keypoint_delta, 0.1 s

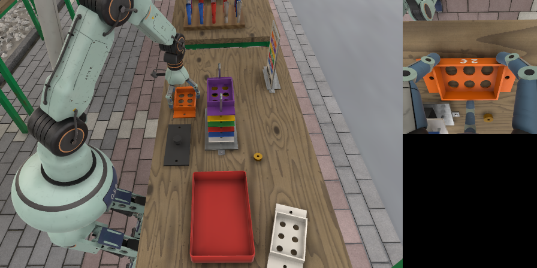R -132 793 955, 1 100 0, 52 0 86, 117, tips 0 -64 147, 53 27 148, -65 39 146. Base. Camera 823, -4 73 68, 100 5 0

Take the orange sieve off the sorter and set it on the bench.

R500465500487500477513500521t500483499i518513499m493503500 B500500500
